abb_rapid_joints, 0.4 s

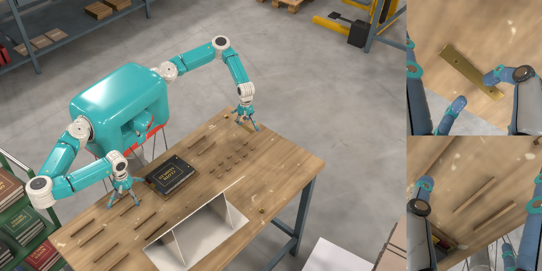R joints 68 80 -61 142 93 -86 -100, 299 -274 93, 2 0 -100, -100 4 -2, 126, tips 0 -73 123, 95 0 110, 0 72 124, -96 0 109. L joints 56 90 -65 109 -88 75 -68, 398 450 34, -1 0 -100, -18 -98 0, 33, tips 0 23 111, 95 0 110, 0 -23 111, -91 0 113. Torso joints 426. Base. Camera 1271 -843 1494, -47 53 -71, 77 64 -4
T_ROB_R: MoveAbsJ [67.8,80.3,-60.5,142.4,92.6,-86.4,-100.0], vmax, fine, tool0;
T_ROB_R: g_MoveTo 126.1;
T_ROB_R: Set_thumb [0.0,-72.5,123.4];
T_ROB_R: Set_index [95.2,0.0,109.6];
T_ROB_R: Set_middle [0.0,72.3,123.6];
T_ROB_R: Set_ring [-96.0,0.0,108.6];
T_ROB_L: MoveAbsJ [56.2,90.2,-65.3,109.0,-87.8,75.1,-68.0], vmax, fine, tool0;
T_ROB_L: g_MoveTo 33.4;
T_ROB_L: Set_thumb [0.0,23.3,111.1];
T_ROB_L: Set_index [94.9,0.0,109.8];
T_ROB_L: Set_middle [0.0,-23.5,111.1];
T_ROB_L: Set_ring [-91.2,0.0,112.9];
Set_torso [426.1];
Set_base [0.0,0.0,0.0];

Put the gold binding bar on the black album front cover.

T_ROB_R: Set_thumb [0.0,-72.3,123.4];
T_ROB_R: Set_index [96.4,0.0,108.1];
T_ROB_R: Set_middle [0.0,71.6,123.7];
T_ROB_R: Set_ring [-95.4,0.0,109.2];
T_ROB_L: MoveAbsJ [52.8,87.9,-67.0,107.5,-91.0,71.1,-67.5], vmax, fine, tool0;
T_ROB_L: g_MoveTo 33.5;
T_ROB_L: Set_thumb [0.0,23.3,111.5];
T_ROB_L: Set_index [96.9,0.0,107.8];
T_ROB_L: Set_middle [0.0,-23.6,111.1];
T_ROB_L: Set_ring [-94.0,0.0,110.3];
